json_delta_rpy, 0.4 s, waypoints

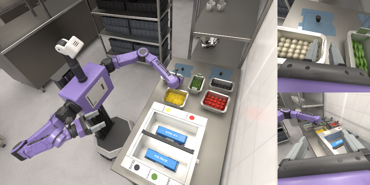R 364 -213 381, 50 85 -16, 86 -48 19, 94. L 590 478 88, 2 83 -56, 100 -3 0, 32. Base. Camera 832 -439 1072, -39 51 -77, 88 45 -15

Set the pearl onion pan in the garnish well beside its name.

{"right": {"position": {"x": -0.1, "y": 0.0, "z": 0.0}}, "left": {"position": {"x": 0.1, "y": 0.0, "z": -0.1}, "grip": 0.00}, "base": {"forward": 0.1, "left": 0.0, "turn_left": 0.0}}
